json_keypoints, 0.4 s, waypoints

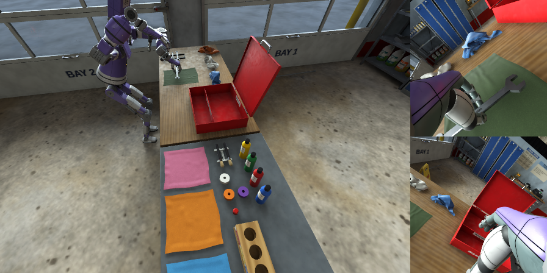R 410 -413 1265, 0 0 -100, 100 0 0, 96, tips 15 -12 123, 21 106 124, 4 106 125, -13 107 122. L 477 -57 902, 0 1 -100, -100 6 0, 10, tips 16 -35 124, 20 -61 125, 4 -60 125, -12 -59 121. Base. Camera 578 -1569 1734, 6 64 -76, 99 -12 -2
{"right": {"points": [409.7, -413.3, 1385.2, 351.7, -413.3, 1265.2, 467.7, -413.5, 1265.2], "thumb": [14.9, -12.0, 123.1], "index": [21.1, 105.7, 124.2], "middle": [4.0, 106.3, 125.3], "ring": [-12.5, 106.7, 121.6]}, "left": {"points": [477.5, -58.0, 1022.1, 462.5, -56.3, 902.1, 492.2, -58.2, 902.0], "thumb": [15.9, -35.5, 123.8], "index": [20.2, -60.7, 124.8], "middle": [4.3, -59.7, 125.0], "ring": [-11.9, -58.7, 121.4]}, "base": [0.0, 0.0, 0.000]}

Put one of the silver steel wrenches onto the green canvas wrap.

{"right": {"points": [409.5, -413.4, 1385.2, 351.5, -413.3, 1265.2, 467.5, -413.4, 1265.2]}, "left": {"points": [476.1, -67.7, 1015.3, 466.2, -66.6, 895.4, 486.1, -67.9, 895.3], "thumb": [13.9, -54.5, 115.7], "index": [20.1, -49.6, 120.8], "middle": [4.0, -53.5, 122.0], "ring": [-11.7, -57.0, 120.9]}, "base": [0.0, 0.0, 0.001]}
